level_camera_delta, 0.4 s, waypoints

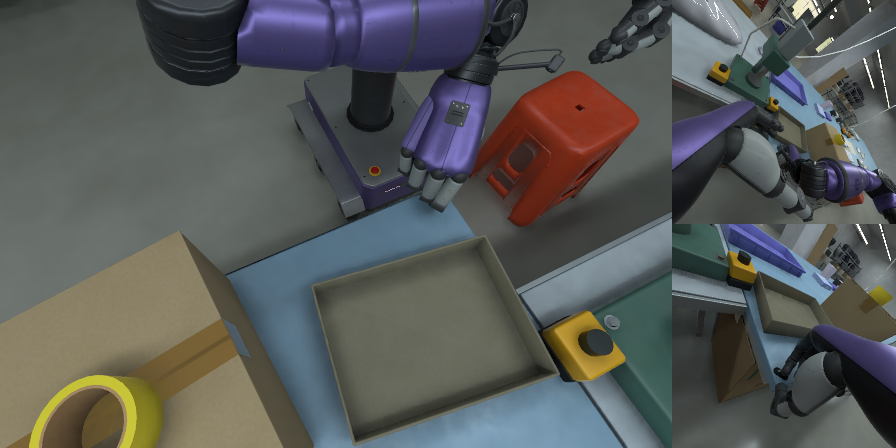R 216 663 406, 0 100 -1, -37 -1 -93, 6, tips 29 58 196, 31 104 196, 10 76 130, -17 70 116, -38 68 104. L 412 336 593, -94 17 -30, -34 -35 87, 168, tips 26 18 216, 37 -182 218, 7 -183 219, -22 -184 213, -49 -181 180. Camera 669, -2 90 44, 100 2 0

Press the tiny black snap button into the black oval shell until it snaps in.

R499504501501500500503t500500500i498505504m498500500r500500500l501500499 L500500500t500500500
